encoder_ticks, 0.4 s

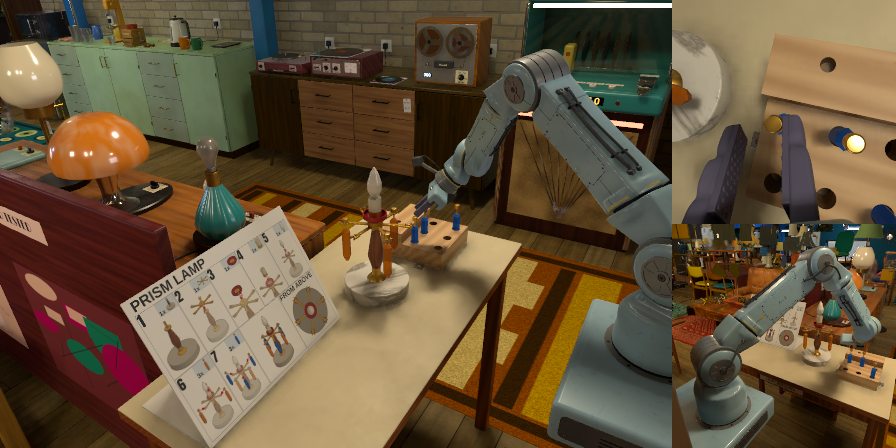R joints 26 50 -13 94 70 50 45, 643 -260 152, 62 26 -74, 38 -92 -1, 27. Torso joints 526. Camera 113 850 760, 52 -71 -47, -82 -56 -6
2339,2621,1904,3114,2842,2620,2555,27,526

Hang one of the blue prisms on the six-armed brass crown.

2337,2644,1912,3105,2866,2608,2540,27,526
